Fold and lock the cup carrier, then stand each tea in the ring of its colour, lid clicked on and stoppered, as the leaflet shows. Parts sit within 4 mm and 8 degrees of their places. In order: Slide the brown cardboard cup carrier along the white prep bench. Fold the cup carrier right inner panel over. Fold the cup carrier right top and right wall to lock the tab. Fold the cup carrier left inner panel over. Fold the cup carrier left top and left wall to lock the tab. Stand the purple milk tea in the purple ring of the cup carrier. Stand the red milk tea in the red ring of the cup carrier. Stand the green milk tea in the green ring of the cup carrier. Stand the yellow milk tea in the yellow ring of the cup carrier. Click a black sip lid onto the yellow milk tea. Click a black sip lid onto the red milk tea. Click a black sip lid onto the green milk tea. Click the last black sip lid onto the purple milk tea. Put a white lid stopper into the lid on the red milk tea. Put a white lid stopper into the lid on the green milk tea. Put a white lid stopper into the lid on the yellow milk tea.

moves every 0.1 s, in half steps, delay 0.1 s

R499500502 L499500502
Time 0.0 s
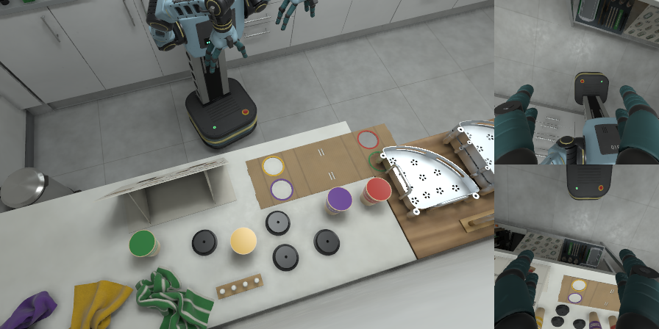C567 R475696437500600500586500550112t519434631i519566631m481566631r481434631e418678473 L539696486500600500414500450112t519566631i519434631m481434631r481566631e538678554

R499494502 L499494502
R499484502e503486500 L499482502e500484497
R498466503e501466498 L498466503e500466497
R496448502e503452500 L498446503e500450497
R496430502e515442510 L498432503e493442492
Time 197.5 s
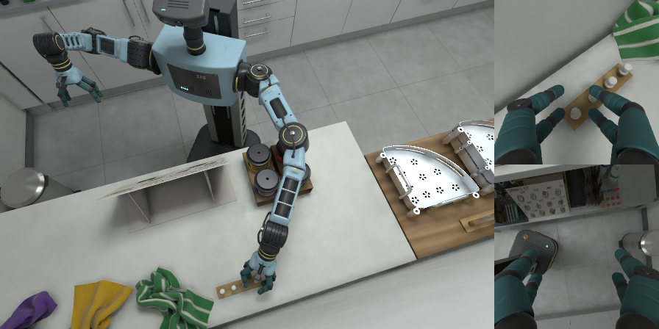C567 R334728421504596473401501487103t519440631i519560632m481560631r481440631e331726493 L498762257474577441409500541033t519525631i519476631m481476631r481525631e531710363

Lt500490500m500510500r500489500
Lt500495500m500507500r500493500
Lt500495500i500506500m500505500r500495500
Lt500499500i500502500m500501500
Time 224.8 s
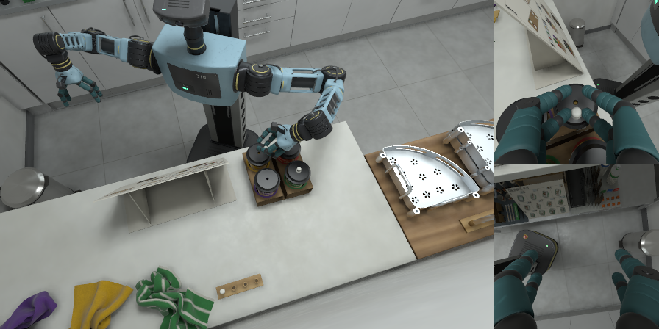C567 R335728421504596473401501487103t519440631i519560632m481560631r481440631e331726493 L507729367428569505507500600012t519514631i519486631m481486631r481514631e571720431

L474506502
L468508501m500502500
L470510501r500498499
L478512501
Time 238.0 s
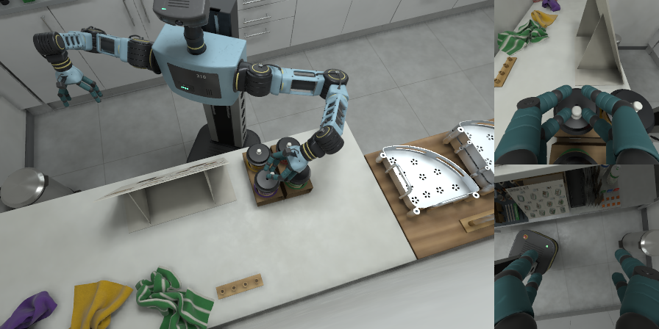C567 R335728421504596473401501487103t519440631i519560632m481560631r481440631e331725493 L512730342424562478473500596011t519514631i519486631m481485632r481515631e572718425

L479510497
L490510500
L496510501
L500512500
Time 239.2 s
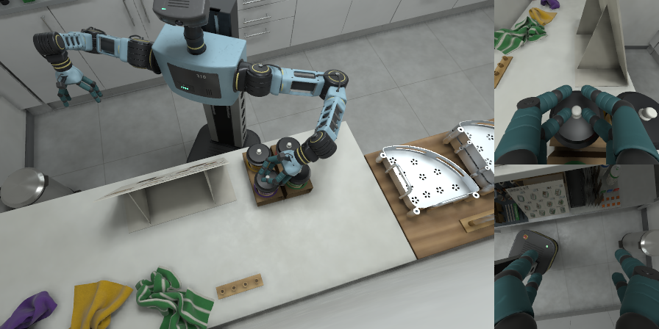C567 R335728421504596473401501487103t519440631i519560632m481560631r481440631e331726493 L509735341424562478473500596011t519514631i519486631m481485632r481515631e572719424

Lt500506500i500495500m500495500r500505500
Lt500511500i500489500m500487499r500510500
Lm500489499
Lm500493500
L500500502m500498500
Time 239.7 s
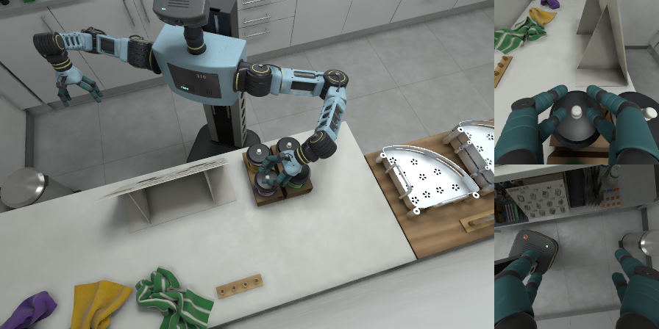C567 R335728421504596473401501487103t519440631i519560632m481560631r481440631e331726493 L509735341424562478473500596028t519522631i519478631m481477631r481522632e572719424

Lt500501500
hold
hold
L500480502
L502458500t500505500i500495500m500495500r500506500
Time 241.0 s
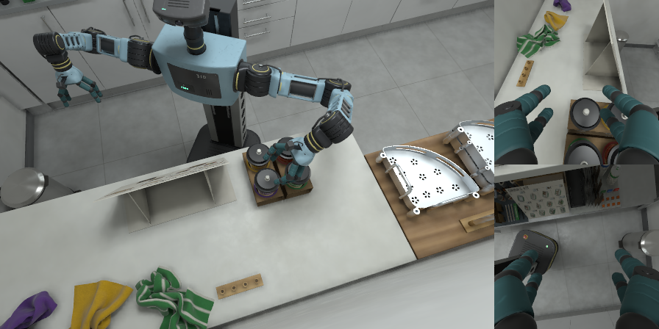C567 R335728421504596473401501487103t519440631i519560632m481560631r481440631e331726493 L515705335432569476466500594069t519542631i519457631m481458631r481543631e570711410

hold
hold
hold
hold
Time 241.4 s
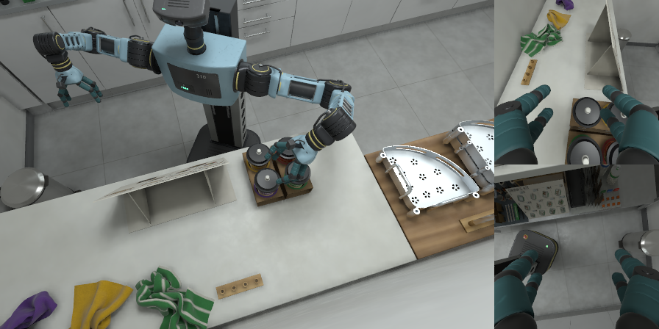C567 R335728421504596473401501487103t519440631i519560632m481560631r481440631e331726493 L515703334434571475464500593069t519542631i519457631m481457631r481543631e569710407

hold
hold
hold
hold
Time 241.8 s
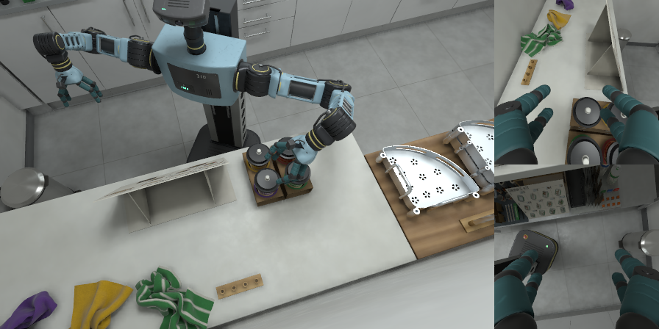C567 R335728421504596473401501487103t519440631i519560632m481560631r481440631e331726493 L515703334434571475464500593069t519542631i519457631m481457631r481543631e569710406

hold
hold
hold
hold
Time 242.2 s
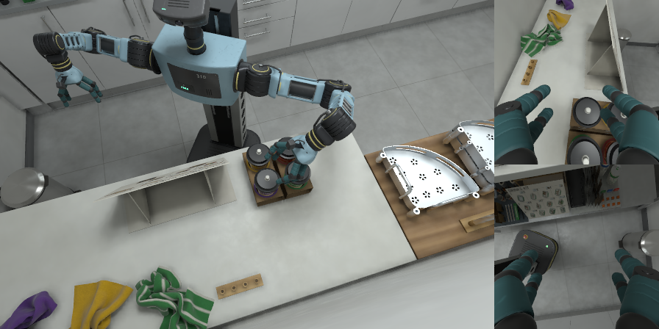C567 R335728421504596473401501487103t519440631i519560632m481560631r481440631e331726493 L515703334434571475464500593069t519542631i519457631m481457631r481543631e569710406

done
